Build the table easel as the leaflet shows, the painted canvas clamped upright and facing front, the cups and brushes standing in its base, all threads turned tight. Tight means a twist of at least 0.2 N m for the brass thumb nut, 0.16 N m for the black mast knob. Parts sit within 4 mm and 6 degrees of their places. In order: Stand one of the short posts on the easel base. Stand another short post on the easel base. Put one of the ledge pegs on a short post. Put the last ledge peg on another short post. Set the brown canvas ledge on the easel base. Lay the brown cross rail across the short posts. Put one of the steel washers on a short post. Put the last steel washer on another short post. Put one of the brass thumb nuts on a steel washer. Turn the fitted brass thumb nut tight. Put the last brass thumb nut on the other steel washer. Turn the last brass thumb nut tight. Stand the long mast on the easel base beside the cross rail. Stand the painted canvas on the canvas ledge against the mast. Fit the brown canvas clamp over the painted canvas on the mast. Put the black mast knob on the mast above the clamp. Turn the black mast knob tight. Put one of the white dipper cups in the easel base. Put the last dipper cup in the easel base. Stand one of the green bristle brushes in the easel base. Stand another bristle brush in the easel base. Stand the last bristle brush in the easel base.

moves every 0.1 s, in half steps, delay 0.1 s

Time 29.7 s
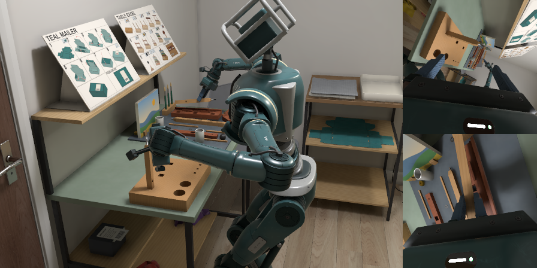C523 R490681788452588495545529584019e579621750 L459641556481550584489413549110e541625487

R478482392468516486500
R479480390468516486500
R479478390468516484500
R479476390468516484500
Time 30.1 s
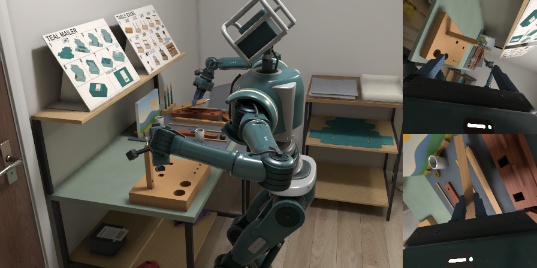C523 R485677765460589480558542570019e578620750 L459641556481550584489413549110e541625487

R479476388470518484500e478490503 Le500500498
R477476388472518484500
R475472390472518484500
R477474390472518484500
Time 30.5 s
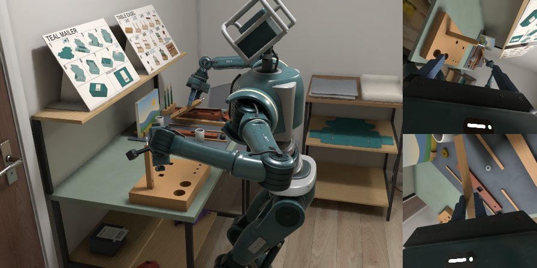C523 R480672741467588466572547551019e573619751 L459641556481550584489413549110e541625488

R477474390474518483500
R477476388474518483500
R477478388474518483500
R479480388473518481500e455488498 Le498500500
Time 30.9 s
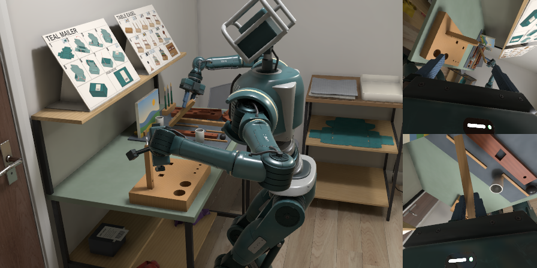C523 R475667718472584453583546532019e566618751 L459641556481550584489413549110e541625488

R481480387473518481500
R481476389475518481500
R481476389475520481500
R481476389475520481500
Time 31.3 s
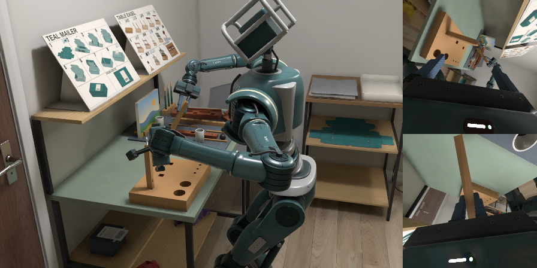C523 R471662694476577441592538512019e555616751 L459641556481550584489413549110e541625488

R481476389475520481500
R483474389475520481500e441488484
R483472389475520481500e437482478
R483474389475520479500e436484476
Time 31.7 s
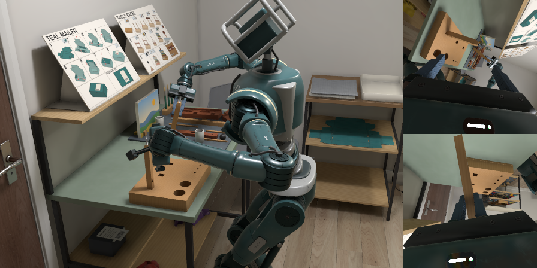C523 R467657670477569432597524492019e543615748 L459641556481550584489413549110e541625488

R485478389475520479500e434488470
R486486395477518481500e435488466
R490502423484514486500
R494518452489508491500
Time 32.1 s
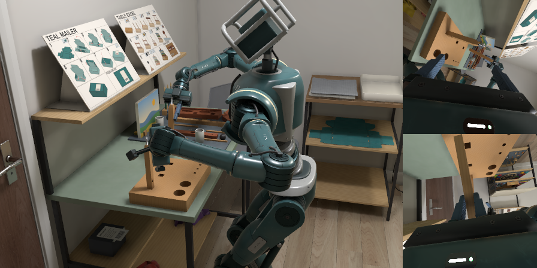C523 R464653647477560424597507476019e529612742 L459641556481550584489413549110e541625488

R495520478493504495500
R496516488497504496500
hold
R499504496
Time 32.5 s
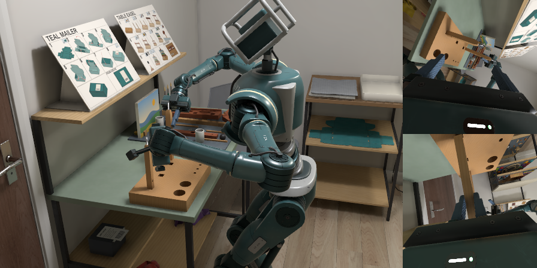C523 R463656640476557422596500471019e524612739 L459641556481550584489413549110e540625488

hold
R500502500498500500500
R500500500
hold
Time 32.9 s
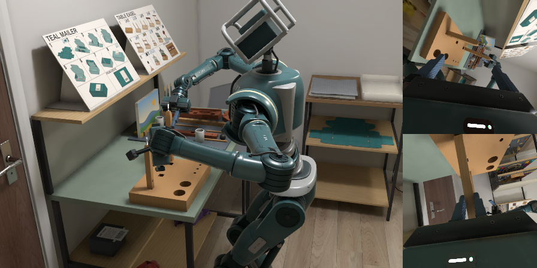C523 R462657640476557422596500471019e524613739 L459641556481550584489413549110e540625488

hold
hold
R500502500
R497506496502500500500
R497508494504500497500
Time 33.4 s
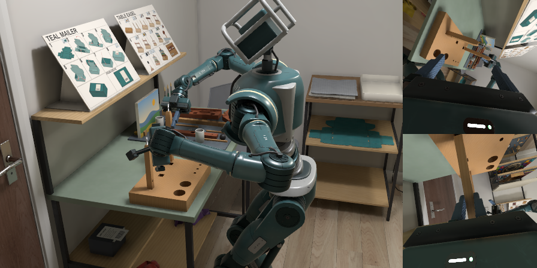C523 R462657639476557421596500471019e524613739 L459641556481550584489413549110e540625488

R497508494
R497508496502500500500
R500510498
R500512500
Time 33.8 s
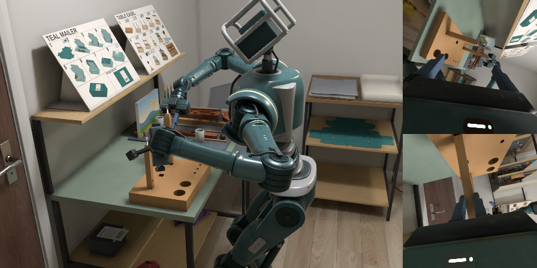C523 R462659638477559423596500471019e522612738 L459641556481550584489413549110e540625488

R500512500
R500510500
R500510500
R500512500
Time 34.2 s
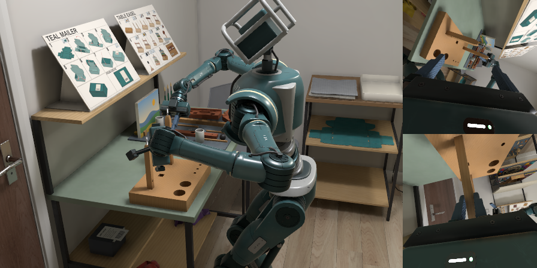C523 R462661638477559423596500471019e522613738 L459641556481550584489413549110e540625488

R500510500
R500510500
R500510500
R500510500
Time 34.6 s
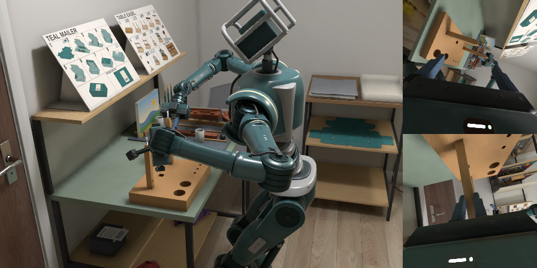C523 R462664638477559423596500471019e521614738 L459641556481550584489413549110e540625488

R500510500
R500510500
R500512500
R500512500
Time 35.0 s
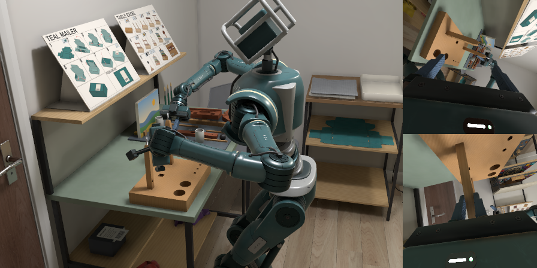C523 R462666638477559423596500471019e521615738 L459641556481550584489413549110e540625488

R500510500
R500510500
R500510500
R500510500
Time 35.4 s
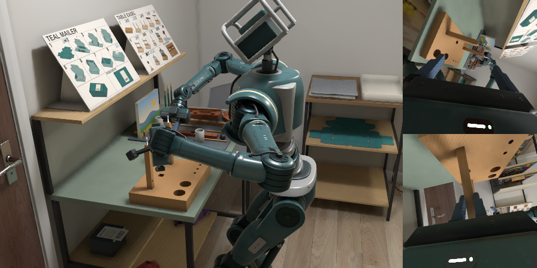C523 R462668638477559423596500471019e521617738 L459641556481550584489413549110e540625488

R500510500
R500508500
hold
hold
R500500500
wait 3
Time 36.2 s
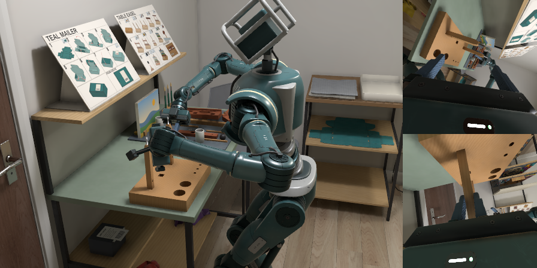C523 R462669638477559423596500471019e521617738 L459641556481550584489413549110e540625487

R500500500500500500517
hold
hold
hold
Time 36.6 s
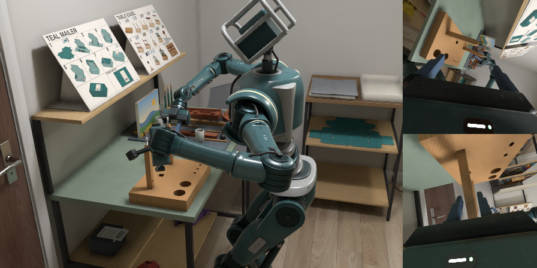C523 R462669638477559422596500471036e521617738 L459641556481550584489413549110e540625488

R501498504
R504492516
R507484525
R510480529
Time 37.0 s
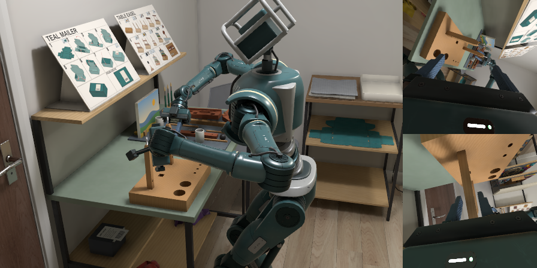C523 R462668640477559423596500471036e522617738 L459641556481550584489413549110e540625488

R510478529
R508478529
R507482525
hold
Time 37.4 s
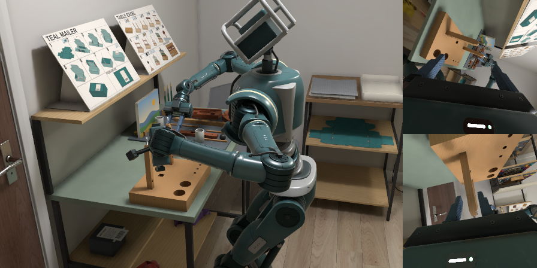C523 R464664647476559423596500471036e528617742 L459641556481550584489413549110e540625488

R500496502
hold
hold
R516514544510500497492
R532528589518498496500
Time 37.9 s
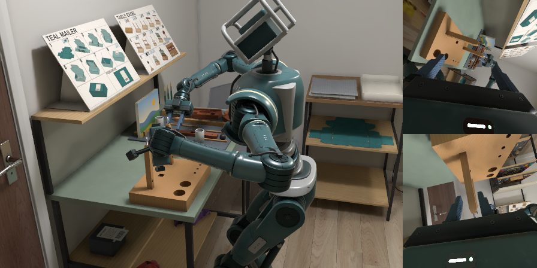C523 R465663647477559423596500471036e530616743 L459641556481550584489413549110e540625488

R541532610520498495500
R542532607519498493500
R542532607521498493500
R542532607521498493500
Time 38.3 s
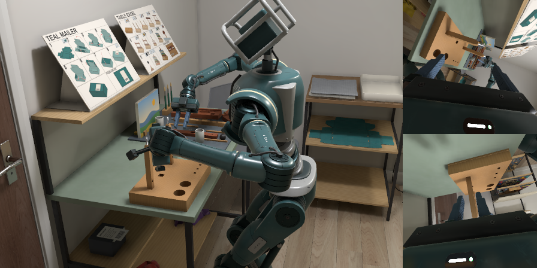C523 R472669668480569431596500472028e544617748 L459641556481550584489413549110e540625488

R545532609522498495500
R547530609523498493500
R549528609523500493500
R548528607523500493500
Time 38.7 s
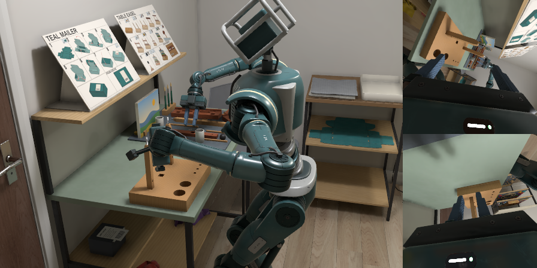C523 R482675690483580442596500473028e559618751 L459641556481550584489413549110e540625488

R550528606523500493500
R550526606525500493500
R553524608525500493500
R555522608525500493500
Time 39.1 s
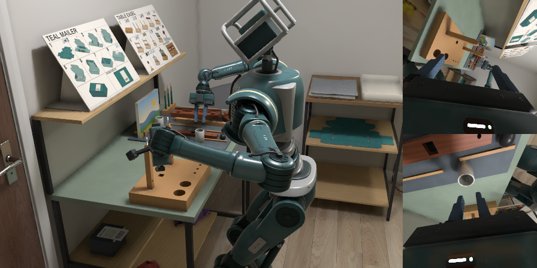C523 R492681713487589456596500473028e572620751 L459641556481550584489413549110e540625488

R557520608525502493500
R556518606527502492500
R558516605527502492500
R560516605527502492500
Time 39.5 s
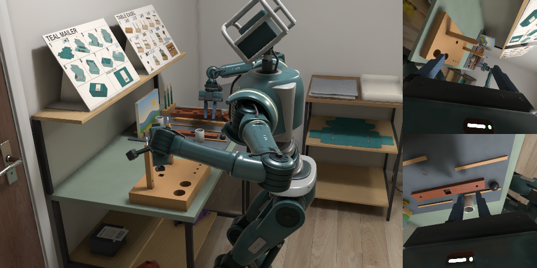C523 R504685735492596473596500472028e583621749 L459641556481550584489413549110e540625488

R562514605527502492500e539510487
R562510603529502490500e536512485
R564508603529502490500e534510485
R564506603529502492500e532508486
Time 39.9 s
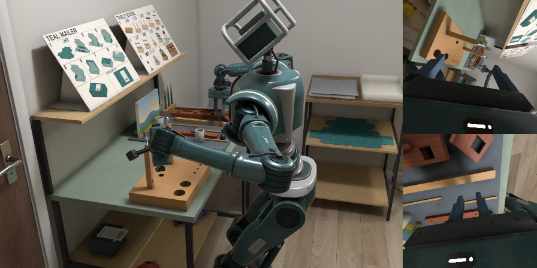C523 R518688757497600492596500471028e592623746 L459641556481550584489413549110e540626487

R568508602529502492500e532506486
R567508598527502490500e528506486
R560510585525502491500
R550512570521502493500
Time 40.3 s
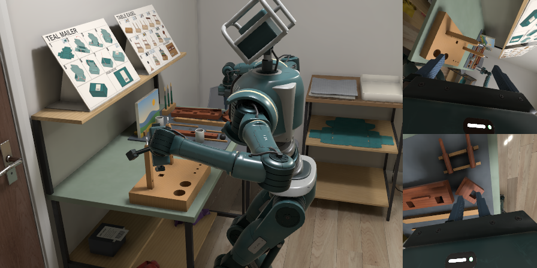C523 R532689778504599512595500470028e599624743 L459641556481550584489413549110e540625488

R535512550516500496500
R522506531510500497500
R510502517506500497500
R505502509
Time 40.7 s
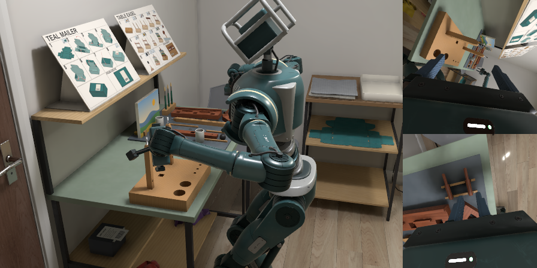C523 R540691790508597524595500470028e601624742 L459641556481550584489413549110e540625488

R503502504502500500500
hold
hold
hold
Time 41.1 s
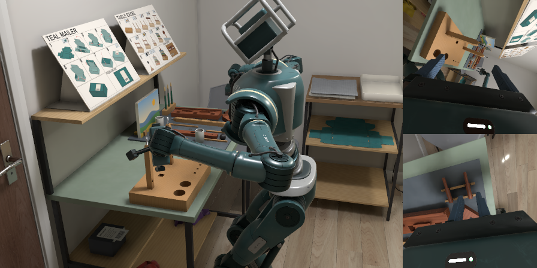C523 R541692791508596525595500470028e601624742 L459641556481550584489413549110e540625488

hold
R499518506502500500500
R498536512506500497500
R500540512
R501532510
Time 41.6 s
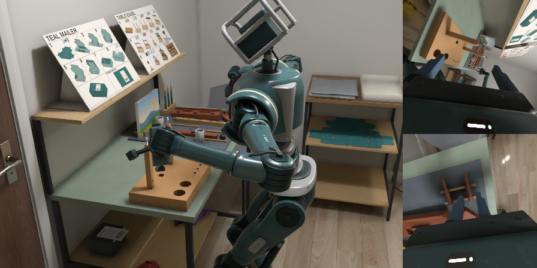C523 R541695792509596527595499470028e600624743 L459641556481550584489413549110e540625488

R503528508
R501524506
R501516504
hold
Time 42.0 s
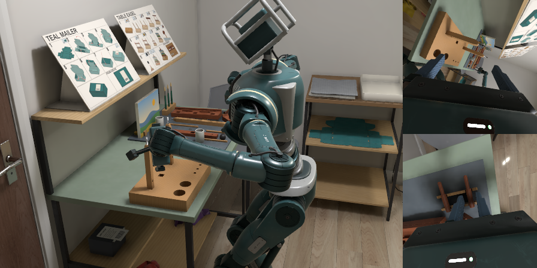C523 R541702794510596527595499469028e597623744 L459641556481550584489413549110e540625488

R500500500
hold
R500500500500500500472
hold
hold
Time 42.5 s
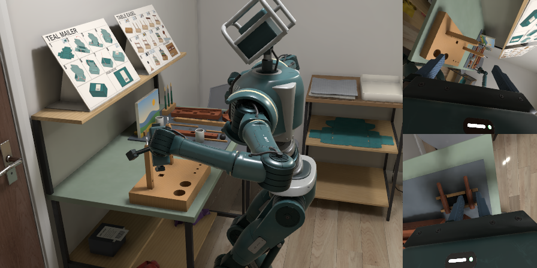C523 R541702794509596527595499470024e597623744 L459641556481550584489413549110e540625488

hold
hold
hold
R500498500
R500494500
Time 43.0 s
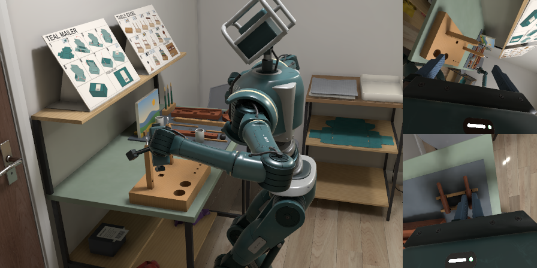C523 R541702794509596527595499470011e597623744 L459641556481550584489413549110e540625488

R502488500502498500500
R502484500
R500482500
R500480500
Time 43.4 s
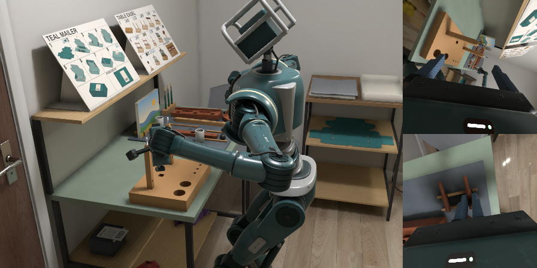C523 R541700794509595528596500470011e598623744 L459641556481550584489413549110e540625488

R500480500e504508497
R500486500
R500494500
hold
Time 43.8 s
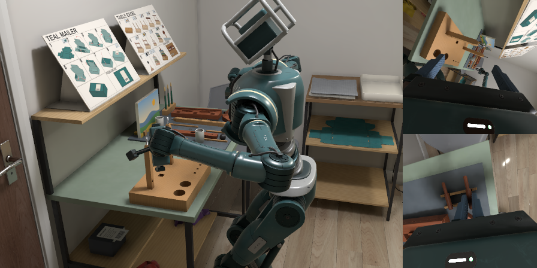C523 R541696794509595528595500470011e599624743 L459641556481550584489413549110e540625488

hold
R470474474498492502500
R440450445497484504500
R424454427495480505500
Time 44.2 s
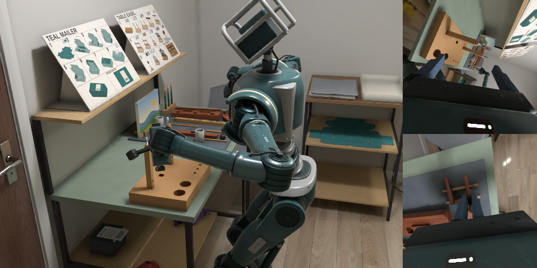C523 R537693790507596528597501474011e600624743 L459641556481550584489413549110e540625488

R421474422495480505500
R421488418495478505500
R422492413495476505500
R422494411495476505500
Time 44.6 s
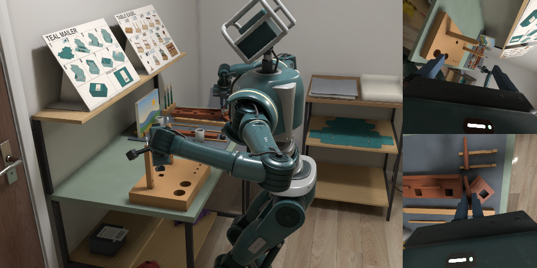C523 R520687774500597525599503489011e595623745 L459641556481550584489413549110e540625488

R422494411495478505500
R424494411493478507500
R426494411493478507500
R428494411495478507500
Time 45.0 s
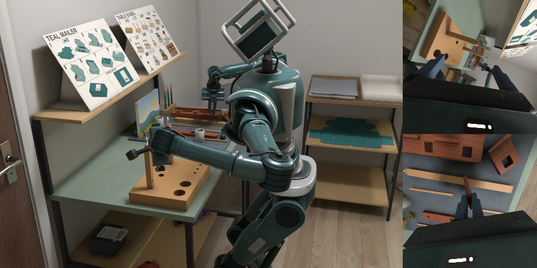C523 R504686755492598520600507506011e584621749 L459641556481550584489413549110e540625488

R427494409495478507500e429486511 Le500500498
R427492409495478507500
R427490409495478507500
R431494404495478507500
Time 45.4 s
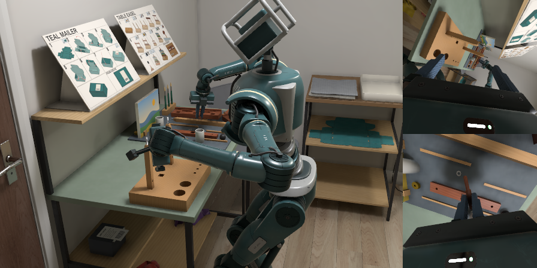C523 R489684736485598515597512521011e570618751 L459641556481550584489413549110e540625487

R431494404495478507500
R433496404495478507500e416486489
R435496404495480507500e411486481
R435496404495480507500e417490479
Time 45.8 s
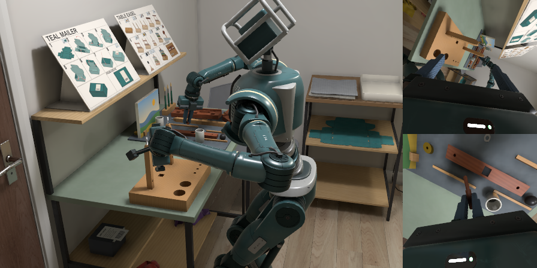C523 R474684715478597509592517536011e551616750 L459641556481550584489413549110e540625487

R437496401495480507500e413496471
R437496401495480509500e417498467
R439494401495480509500e418498460
R439496401495482507500e417500452
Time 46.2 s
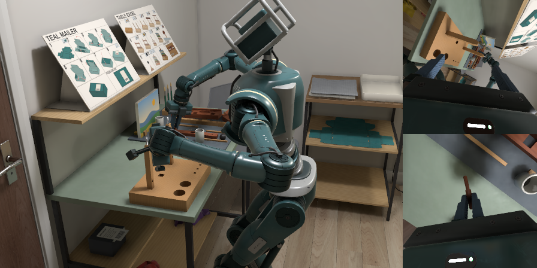C523 R460683695473596502585523548011e532615744 L459641556481550584489413549110e540625488

R440494399495482507500
R443494401495482507500
R443494401495482507500
R442494399495482507500
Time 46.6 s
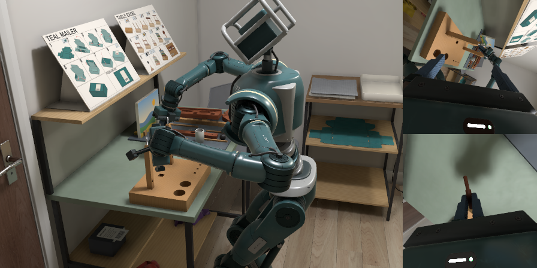C523 R448682674469595495576528558011e516615734 L459641556481550584489413549110e540625488

R442494399495482509500e439502433
R446494398497482508500
R450492396497482506500
R458492393495482507500
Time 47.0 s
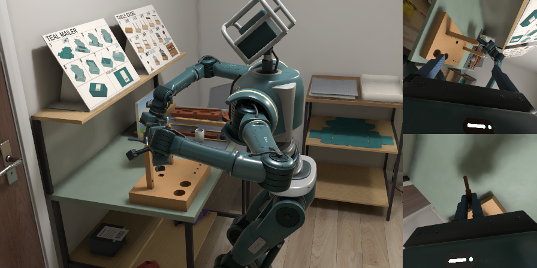C523 R436681652465593488567533567011e502616719 L459641556481550584489413549110e540625488

R468492391495484507500
R487496389497484508500
R507498388497484508500
R531502395497486508500e480496442
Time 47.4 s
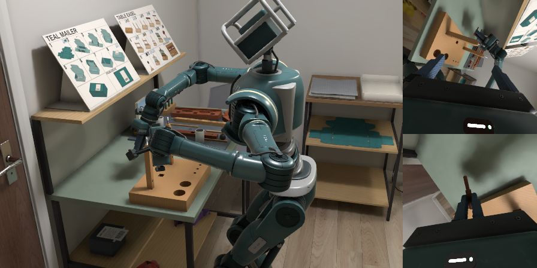C523 R431679628463591481556538573011e493618703 L459641556481550584489413549110e540625487

R552506404497486506500
R576512421495484507500
R591516438493484509500
R595518443489484509500
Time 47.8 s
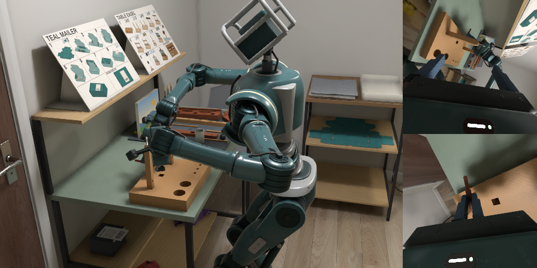C523 R443681609460588474546543578011e490618693 L459641556481550584489413549110e540626487

R593520437487482510500
R583524425481480511500
R568526418477480511500e497546476
R536522435481486511500
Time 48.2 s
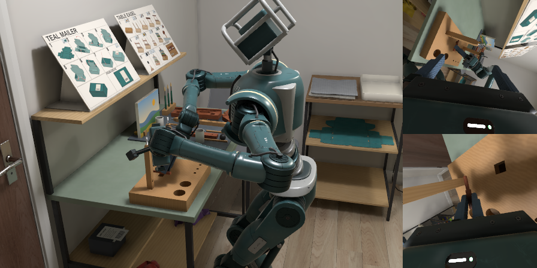C523 R462685595458581459531556577011e489624692 L459641556481550584489413549110e540626487

R507514459487492508500
R495508478493494505500
R494504489494496503500
R497502494
